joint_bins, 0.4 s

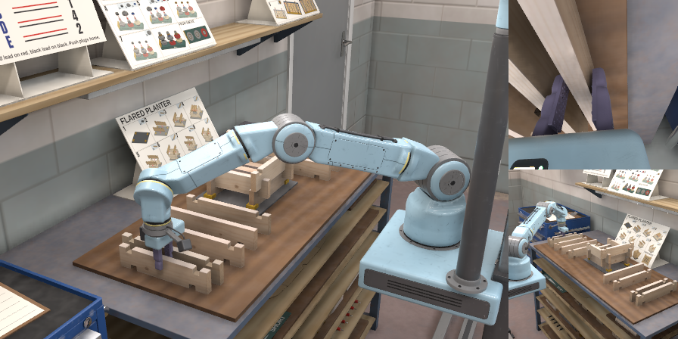R joints -40 68 3 47 -25 78 20, 589 461 59, 0 0 -100, 0 100 0, 27. Torso joints 578. Base. Camera -175 1385 795, 45 -81 -39, -88 -48 0

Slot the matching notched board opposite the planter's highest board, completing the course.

129 129 128 132 130 122 130 97 128 128 128 128
